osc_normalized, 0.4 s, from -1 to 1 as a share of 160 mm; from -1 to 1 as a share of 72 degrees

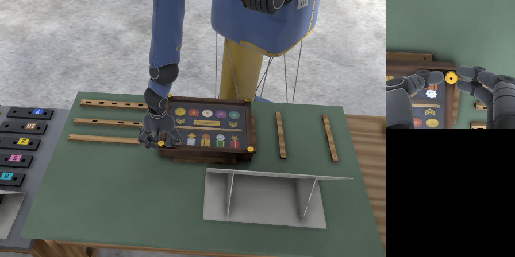R 133 -898 64, -1 1 -100, -77 -64 0, 24, tips 0 -25 159, 15 22 160, -15 22 160. Base. Camera 735 -1365 1094, -43 46 -78, 72 69 1

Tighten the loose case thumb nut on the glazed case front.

[0.004, 0.007, -0.001, 0.002, -0.002, 0.399, 0.68, 0.000, 0.000, 0.000, 0.000, 0.000, 0.000, 0.000, 0.000, 0.000, 0.000, 0.000, 0.000]
